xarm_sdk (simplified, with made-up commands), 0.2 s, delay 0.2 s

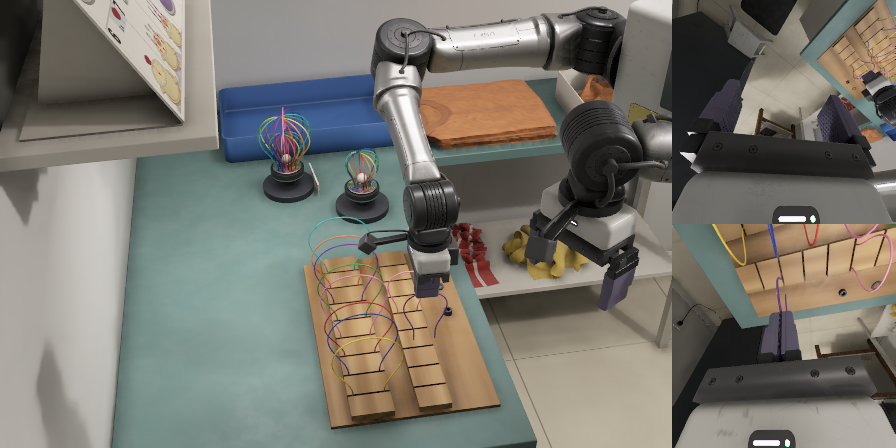R 541 -129 1023, 1 0 -100, -50 -87 0, 1. L 620 213 1328, 0 0 -100, 0 -100 0, 94. Base. Camera 1278 666 1976, -46 -65 -60, -80 59 -3
right.set_servo_cartesian([540.6, -129.1, 1022.9, -180.0, -0.4, -29.9])
right.set_gripper_position(12)
left.set_servo_cartesian([619.9, 212.6, 1327.6, 180.0, 0.0, 0.0])
left.set_gripper_position(850)
base.move(0.0, 0.0, 0.0)

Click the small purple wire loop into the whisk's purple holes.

right.set_servo_cartesian([522.9, -166.1, 1111.6, -180.0, -0.3, -40.3])
right.set_gripper_position(3)
left.set_servo_cartesian([619.8, 212.5, 1327.5, 180.0, 0.0, 0.0])
